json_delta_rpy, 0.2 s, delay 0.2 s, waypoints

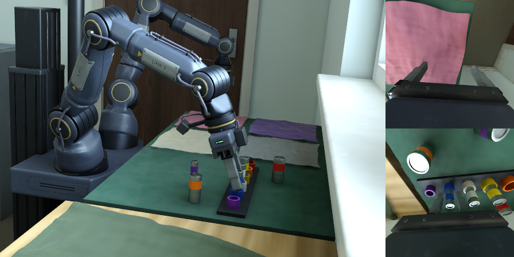R 570 -444 831, 35 0 -94, 0 100 0, 33. L 391 371 830, 0 0 -100, 0 100 0, 110. Base. Camera 678 -1469 1206, -20 95 -25, 97 22 6

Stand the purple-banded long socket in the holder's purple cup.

{"right": {"position": {"x": 0.0, "y": 0.0, "z": 6.0}, "rotation": {"roll": -0.2, "pitch": 0.3, "yaw": 0.4}}, "left": {"position": {"x": 0.0, "y": 0.4, "z": -0.1}}, "base": {"forward": -0.1, "left": 0.2, "turn_left": 0.0}}
